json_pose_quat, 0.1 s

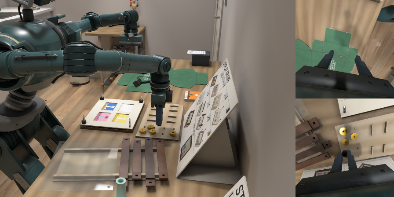R 535 -84 74, 0 0 -100, -2 100 0, 17. L 327 397 155, 0 0 -100, -100 0 0, 67. Base. Camera 660 -1060 588, -16 90 -40, 99 17 0
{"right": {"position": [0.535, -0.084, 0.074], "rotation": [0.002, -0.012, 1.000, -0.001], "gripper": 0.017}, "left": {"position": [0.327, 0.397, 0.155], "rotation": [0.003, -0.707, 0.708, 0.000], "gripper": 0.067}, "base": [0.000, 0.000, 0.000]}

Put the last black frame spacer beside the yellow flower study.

{"right": {"position": [0.496, -0.077, 0.091], "rotation": [-0.001, -0.007, 1.000, -0.001], "gripper": 0.008}, "left": {"position": [0.327, 0.397, 0.156]}}
